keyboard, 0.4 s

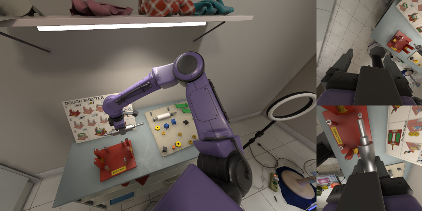R -207 512 362, -5 99 9, -38 -10 92, 38. L -559 243 83, 0 100 0, 74 0 67, 94. Base. Head -42 42. Camera 718, 0 67 74, 100 0 0

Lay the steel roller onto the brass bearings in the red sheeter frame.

R> a38 f13 s57 k4 l1 x38
